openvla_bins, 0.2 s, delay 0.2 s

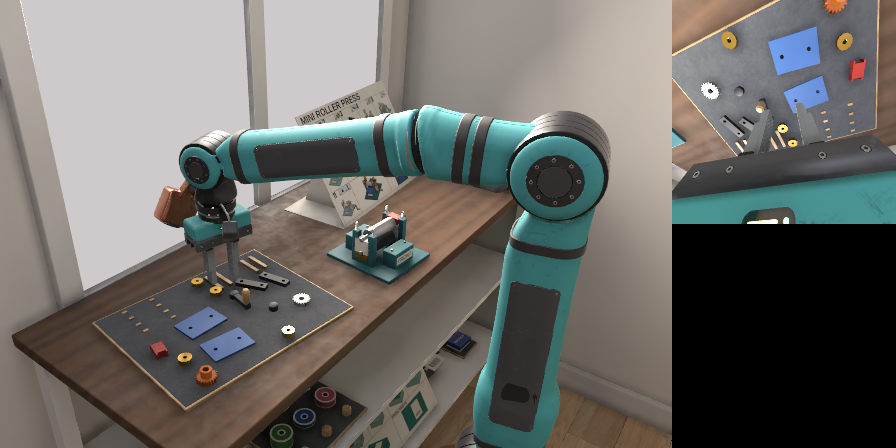R -209 90 1131, 0 88 48, -79 29 -54, 33. Camera 740, 2 -88 -47

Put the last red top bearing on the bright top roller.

103 151 115 128 131 130 77
